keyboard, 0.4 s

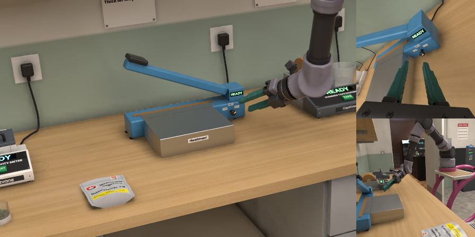R 163 613 1644, -69 45 57, 66 72 23, 31. Camera 1591, -3 36 93, 100 7 0

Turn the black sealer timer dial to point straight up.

> a5 f8 w9
